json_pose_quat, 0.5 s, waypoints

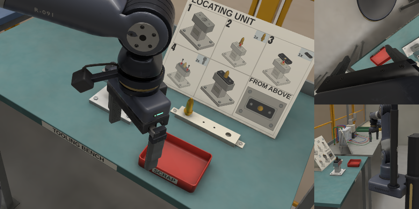R 370 -263 273, 0 0 -100, 0 100 0, 110. Base. Camera 127 -593 723, 49 56 -67, 82 -56 13
{"arm": {"position": [0.370, -0.263, 0.273], "rotation": [0.001, 0.000, -1.000, 0.000], "gripper": 0.110}, "base": [0.000, 0.000, 0.000]}

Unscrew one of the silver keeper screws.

{"arm": {"position": [0.390, -0.234, 0.268], "rotation": [0.001, -0.131, -0.991, 0.000], "gripper": 0.070}}
